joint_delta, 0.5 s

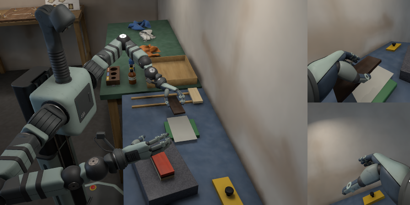R joints 142 91 40 123 -6 -3 -24, 504 -240 314, 36 92 -13, 87 -28 42, 81, tips 13 -10 103, 18 89 104, 3 90 105, -11 90 102. L joints 139 75 35 130 17 17 -32, 495 197 140, 25 -61 -75, -97 -11 -24, 56, tips 17 -14 105, 18 -82 105, 3 -82 105, -11 -71 103. Torso joints 738. Base. Camera 663 -839 874, -21 80 -57, 97 23 -3

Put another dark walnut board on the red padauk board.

R500502501501501499499500 L396198602536507736772485t499494499i500499500m500499500r501505500 B500500500
